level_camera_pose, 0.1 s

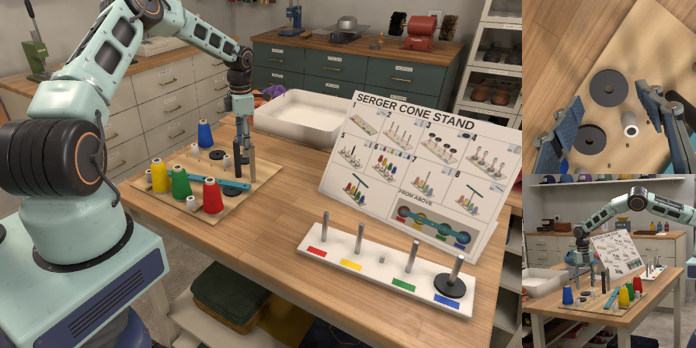R -70 533 998, 0 100 0, 26 0 -97, 71. Base. Camera 597, -1 54 84, 100 3 0
R482633499500600500526500403071 B500500500

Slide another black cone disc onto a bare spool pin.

R482636500
